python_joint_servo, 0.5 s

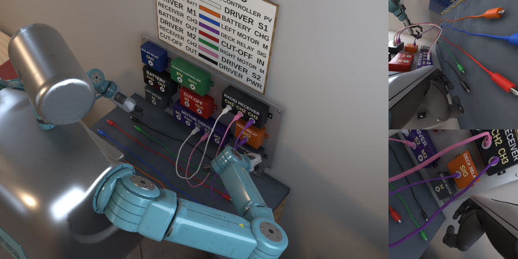R joints 51 55 -74 113 19 -71 54, 478 -285 136, 9 -30 -95, 99 14 5, 10, tips 18 29 106, 17 65 108, 7 44 74. L joints 32 43 -44 70 95 -41 -108, 523 287 32, 53 3 -85, -4 100 1, 10, tips 18 -29 107, 17 -65 108, 6 -43 74. Torso joints 453. Base. Camera -295 -671 1308, 52 42 -74, 64 -77 0
right.servo_j([0.897, 0.960, -1.292, 1.979, 0.326, -1.237, 0.944])
right.gripper.move(0.010)
right.move_thumb(0.018, 0.029, 0.106)
right.move_index(0.017, 0.065, 0.108)
right.move_middle(0.007, 0.044, 0.074)
left.servo_j([0.557, 0.750, -0.776, 1.222, 1.652, -0.722, -1.879])
left.gripper.move(0.010)
left.move_thumb(0.018, -0.029, 0.107)
left.move_index(0.017, -0.065, 0.108)
left.move_middle(0.006, -0.043, 0.074)
torso.move(0.453)
base.move(0.000, 0.000, 0.000)

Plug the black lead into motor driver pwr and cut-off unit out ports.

right.servo_j([0.880, 0.778, -1.338, 1.770, 0.233, -1.369, 1.067])
right.move_middle(0.006, 0.043, 0.074)
left.servo_j([0.732, 0.722, -0.876, 1.136, 1.550, -0.925, -1.261])
left.move_thumb(0.017, -0.028, 0.107)
left.move_index(0.017, -0.065, 0.107)
left.move_middle(0.006, -0.043, 0.075)
